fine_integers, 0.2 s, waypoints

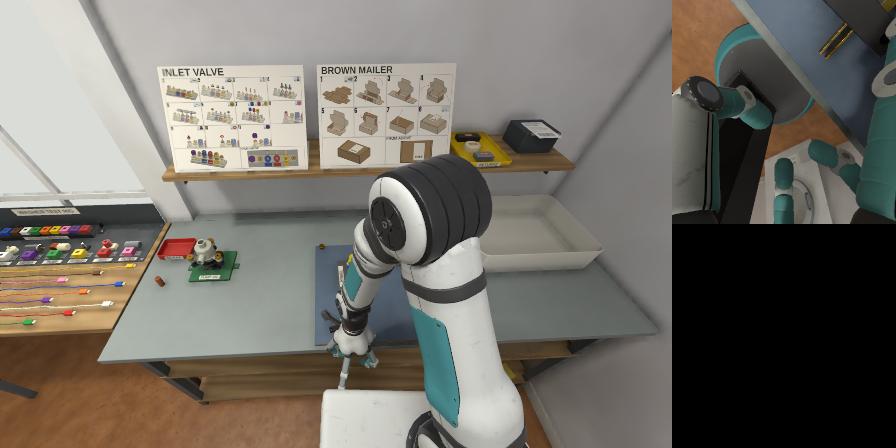R 307 143 29, -15 -4 -99, -1 -100 4, 44, tips 0 -30 132, 110 -36 131, 18 24 133, -18 25 132, -113 -37 129. Base. Camera 23 190 857, 71 1 -71, 2 -100 0
30660,14286,2933,30904,-138,-2293,4390,0,-2953,13243,11043,-3606,13145,1782,2404,13266,-1786,2459,13225,-11296,-3689,12902,0,0,0

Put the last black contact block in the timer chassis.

30524,13694,2985,30862,439,-2296,4411,0,-2929,13243,11258,-3622,12885,1778,2478,13271,-1792,2469,13218,-11308,-3679,12889,-14,6,0
